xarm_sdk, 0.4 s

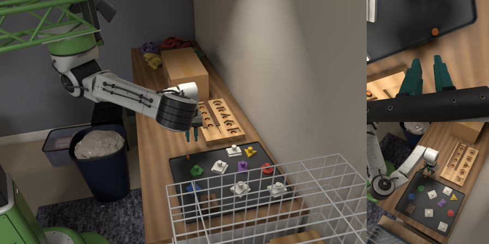R 688 -68 85, 0 -1 -100, -87 49 0, 24. Base. Camera 213 -928 852, 38 73 -57, 86 -50 -7
arm.set_servo_cartesian([688.1, -68.2, 85.5, -179.7, -0.2, -119.5])
arm.set_gripper_position(214)
base.move(0.0, 0.0, 0.0)

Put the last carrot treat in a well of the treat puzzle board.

arm.set_servo_cartesian([648.8, -91.3, 64.1, -179.8, -0.3, -110.2])
